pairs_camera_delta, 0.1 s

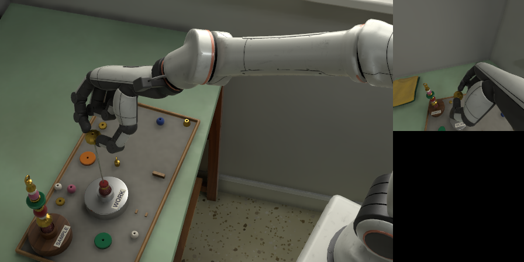R -193 14 1117, -42 81 42, -69 -58 44, 13, tips 25 42 155, 25 88 157, 9 64 89, -14 61 80, -31 59 72. Base. Camera 1144, 0 -59 -80

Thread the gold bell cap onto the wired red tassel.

position x=+0 y=+5 z=+5 rotation rx=-0.3 ry=-0.2 rz=+0.0 grip=-13 thumb thumb_x=+1 thumb_y=+8 thumb_z=-3 index index_x=+2 index_y=-8 index_z=-3 middle middle_x=+0 middle_y=+0 middle_z=+0 ring ring_x=+0 ring_y=+0 ring_z=+0 little little_x=+1 little_y=+0 little_z=+0 | base forward=+0 left=+0 turn_left=+0.0
